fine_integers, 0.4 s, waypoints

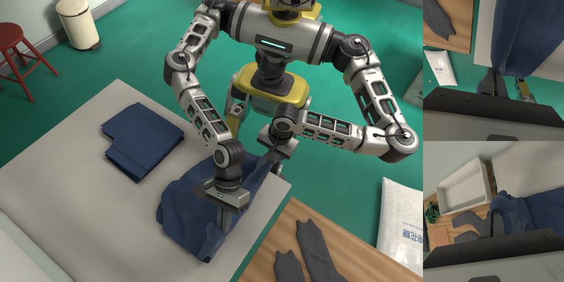R 633 79 250, 54 21 -82, -18 -92 -36, 3. L 342 120 196, 0 1 -100, -20 -98 -1, 4. Base. Camera 904 156 1052, -52 -23 -82, -43 90 2
63315,7875,24992,-27084,3881,-7521,255,34248,12048,19640,-31161,3120,-63,438,0,0,0

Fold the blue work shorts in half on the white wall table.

63627,8738,24888,-27008,3996,-7630,0,34269,12642,19640,-31283,3133,-29,573,-5,-2,0
